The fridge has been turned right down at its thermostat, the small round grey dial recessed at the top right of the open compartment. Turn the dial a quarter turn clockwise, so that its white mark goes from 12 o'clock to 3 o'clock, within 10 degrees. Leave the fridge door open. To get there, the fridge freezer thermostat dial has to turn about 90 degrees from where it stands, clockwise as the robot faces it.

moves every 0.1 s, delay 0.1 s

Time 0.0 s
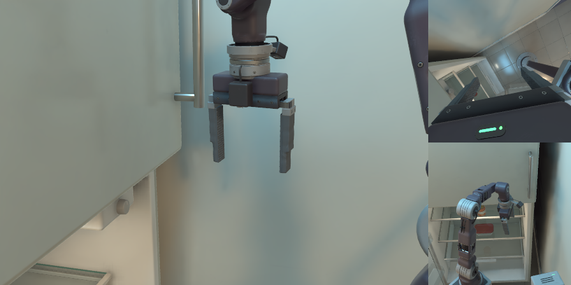C514 R519551411504600509587501451110e555466359

hold
R499502501501499501500
R498504502502498502460
R495509505504496503460
R491514508506493505465
R487519511509490508500
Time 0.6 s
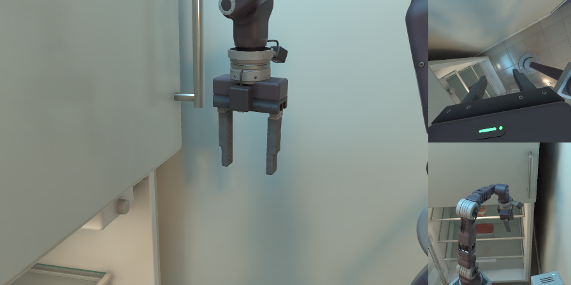C514 R518555412499599513589507456054e555466358

R485522513511488510500
R484523514512487511500
R483523513511486511500
R483522513511486511500
R482522513511486511500
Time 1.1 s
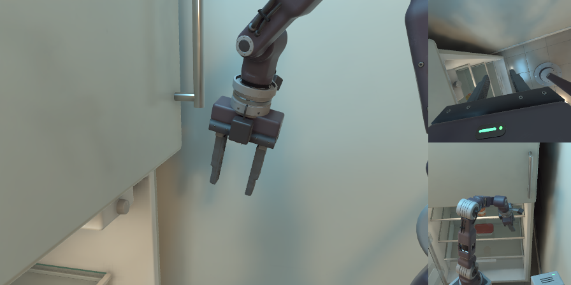C514 R510566419478594528594528479054e555466359

R481520513512486512500
R480518512512486512500
R479516512512486512500
R477515512511486511500
R476513511511487511500
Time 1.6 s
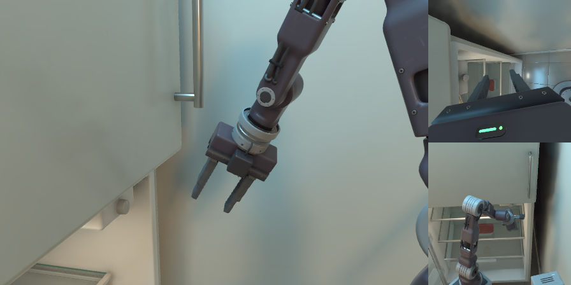C514 R500574425454581537588546507054e548470367

R476511510512488512500
R476509510512488512500
R476507509513488512500
R475506507513488512500
R476505505513488512500
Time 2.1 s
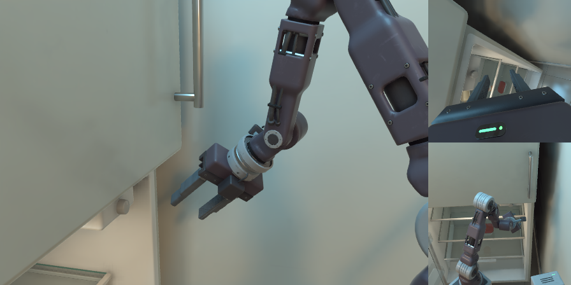C514 R488579429433562540574558534054e539479380

R478504503513489512500
R479503501513489513500
R481502499513490513500
R483500498513490513500
R486499495514490513500e494532530
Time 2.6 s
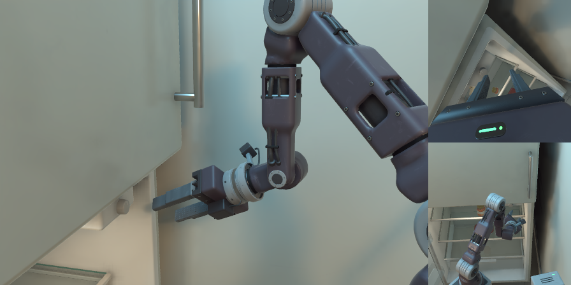C514 R479580430416539537554560559054e531492395

R488498494514490513500
R491497493513490513500
R493496493513491513500
R495496493512492513500
R496497495511493512500
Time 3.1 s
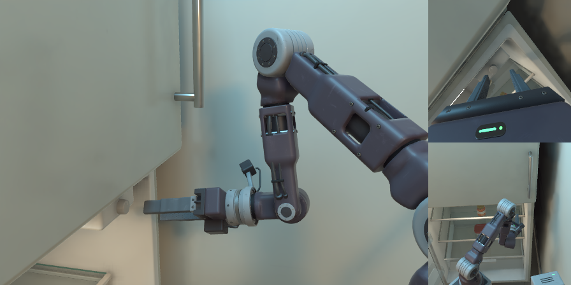C514 R474579426405512529531554578054e530508407

R498498496508494510500
R499499498506496506500
R499499499503498503500
R499499499502499501500
hold
